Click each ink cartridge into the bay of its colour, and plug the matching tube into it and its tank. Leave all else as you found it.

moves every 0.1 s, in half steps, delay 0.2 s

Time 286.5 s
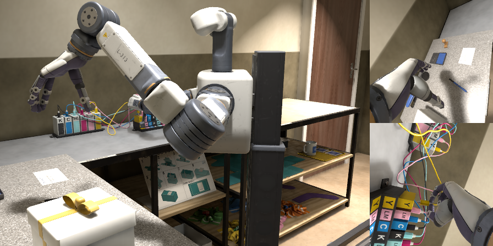C513 R437585718509526596404477516000t517537606i521552608m507545563r489543556l478542551e532561698 L428538455500600500599500488096t515512623i521394624m504394625r487393622l472396602e505544419

R500504500506500506500
R500508500510500510500
R500510500508500507500
R500510500
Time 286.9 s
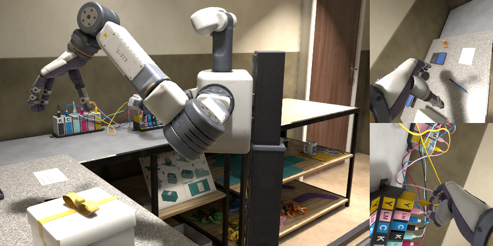C513 R437585719509523597405473515000t517537606i521552608m507545563r489543556l478542551e531562698 L428538455500600500599500488096t515512623i521394624m504394625r487393622l472396602e505544419

R500510500
R500512500
R500516500
R500518500t502508496i500492496
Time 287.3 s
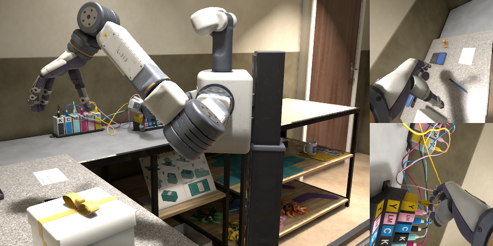C513 R437587719508521597405471514000t517537606i521552608m507545563r489543556l478542551e531563698 L428538455500600500599500488096t515512623i521394624m504394625r487393622l472396602e505544419

Rt503509495i500491494
Rt502511494i499489493
Rt502512493i498489493
Rt504513493i501487492
